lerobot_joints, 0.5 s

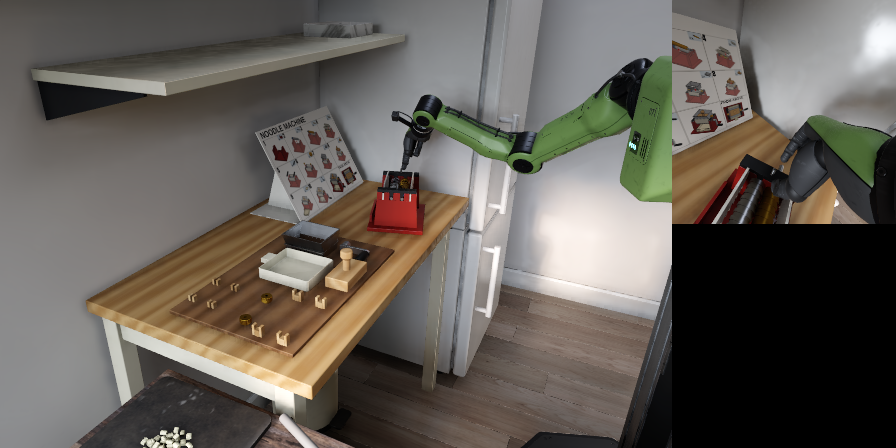R joints 31 41 82 -97 80, 542 -553 979, 22 -4 -98, -5 -100 3, 16, tips 14 25 124, 15 69 126, 6 43 74, -10 40 66. Torso joints 730. Base. Camera 579 991 1467, 10 -91 -41, -99 -11 0
{"j1.pos": 30.7, "j2.pos": 41.1, "j3.pos": 81.5, "j4.pos": -96.9, "j5.pos": 80.2, "grip.pos": 16, "thumb_x.pos": 14.4, "thumb_y.pos": 25.4, "thumb_z.pos": 124.1, "index_x.pos": 15.5, "index_y.pos": 68.8, "index_z.pos": 125.6, "middle_x.pos": 5.9, "middle_y.pos": 43.3, "middle_z.pos": 73.6, "ring_x.pos": -9.8, "ring_y.pos": 40.2, "ring_z.pos": 65.8, "t1.pos": 729.6, "forward.pos": 0.0, "left.pos": 0.0, "turn_left.pos": 0.0}

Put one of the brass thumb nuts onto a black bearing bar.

{"j1.pos": 35.2, "j2.pos": 33.2, "j3.pos": 87.2, "j4.pos": -99.4, "j5.pos": 51.5, "grip.pos": 22, "thumb_x.pos": 15.4, "thumb_y.pos": 21.5, "thumb_z.pos": 124.1, "index_x.pos": 15.5, "index_y.pos": 71.8, "index_z.pos": 125.6, "middle_x.pos": 5.8, "middle_y.pos": 43.5, "middle_z.pos": 73.9, "ring_x.pos": -10.0, "ring_y.pos": 40.0, "ring_z.pos": 65.1, "t1.pos": 729.6, "forward.pos": 0.0, "left.pos": 0.0, "turn_left.pos": 0.0}
